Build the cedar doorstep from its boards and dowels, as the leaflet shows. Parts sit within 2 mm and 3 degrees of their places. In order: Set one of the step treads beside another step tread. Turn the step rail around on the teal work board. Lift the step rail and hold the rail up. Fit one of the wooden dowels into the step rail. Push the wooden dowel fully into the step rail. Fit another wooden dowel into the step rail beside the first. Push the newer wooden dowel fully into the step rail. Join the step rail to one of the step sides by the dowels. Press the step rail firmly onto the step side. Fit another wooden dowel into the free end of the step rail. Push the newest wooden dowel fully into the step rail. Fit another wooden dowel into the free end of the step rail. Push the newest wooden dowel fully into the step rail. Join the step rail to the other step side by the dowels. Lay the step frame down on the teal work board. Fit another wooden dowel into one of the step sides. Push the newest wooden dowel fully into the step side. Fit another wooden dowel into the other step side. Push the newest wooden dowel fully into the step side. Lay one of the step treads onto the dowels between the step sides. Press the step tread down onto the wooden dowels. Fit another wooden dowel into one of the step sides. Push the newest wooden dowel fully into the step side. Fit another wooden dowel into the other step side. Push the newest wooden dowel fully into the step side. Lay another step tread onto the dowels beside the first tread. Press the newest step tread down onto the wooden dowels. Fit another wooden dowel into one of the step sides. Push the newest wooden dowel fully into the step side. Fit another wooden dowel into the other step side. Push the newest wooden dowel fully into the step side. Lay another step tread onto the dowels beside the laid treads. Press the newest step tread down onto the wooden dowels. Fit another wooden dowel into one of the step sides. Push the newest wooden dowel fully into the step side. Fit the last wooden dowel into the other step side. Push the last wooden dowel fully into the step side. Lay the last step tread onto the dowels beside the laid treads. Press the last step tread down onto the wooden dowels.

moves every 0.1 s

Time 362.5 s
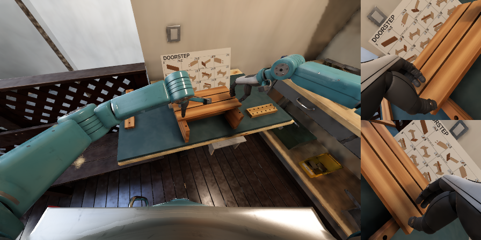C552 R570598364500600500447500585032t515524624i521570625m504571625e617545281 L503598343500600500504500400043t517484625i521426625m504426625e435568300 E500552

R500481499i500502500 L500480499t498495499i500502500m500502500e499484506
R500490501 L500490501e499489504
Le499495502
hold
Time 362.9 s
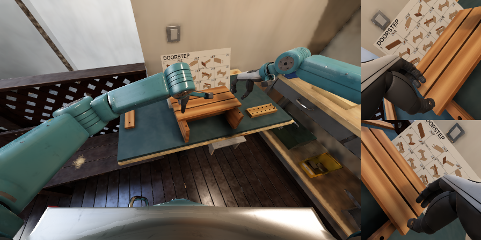C552 R570593364500600500447500585037t515521625i521572625m504572625e618542281 L503593343500600500504500400037t516479624i521428625m504427625e434563302 E500552

Ri500500501
hold
Rt500497501i499505502m500496498
Rt500487502i498516502m500483487
Rt500476501i496526500m501473469
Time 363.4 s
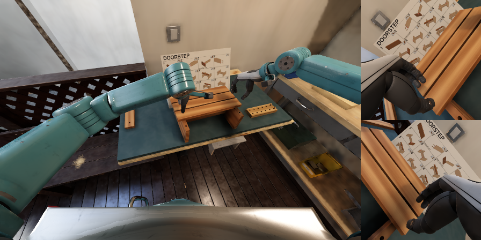C552 R570593364500600500447500585041t515517626i520578627m504566622e618542281 L503592343500600500504500400037t516479624i521428625m504427625e434563303 E500552

Rt500472498i495527497m502476460
Rt500479497m502488466
hold
Rm500499492
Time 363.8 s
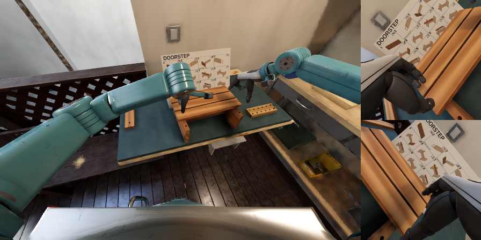C552 R570593364500600500447500585069t515490623i516603625m506543579e618542281 L503593343500600500504500400037t516479624i521428625m504427625e434563303 E500552

Rm500501495
hold
B503496500
B508486500
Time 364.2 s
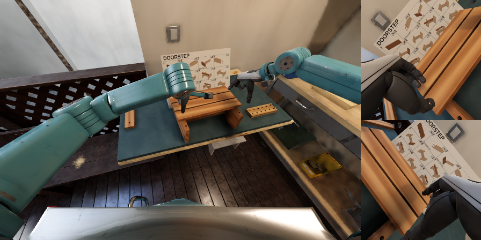C552 R570593364500600500447500585071t515488623i515603625m506544574e618542281 L503593343500600500504500400037t516479624i521428625m504427625e435563303 E500552

B515473500
B522462500
B526454500
B528450500
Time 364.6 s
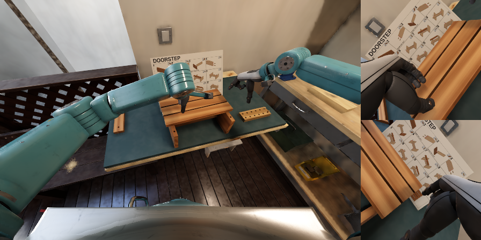C552 R570593364500600500447500585071t515488623i515603625m506544574e618542281 L503593343500600500504500400037t516479624i521428625m504427625e434563303 E500552

B528450500
B526454499
B522461499
B516471500
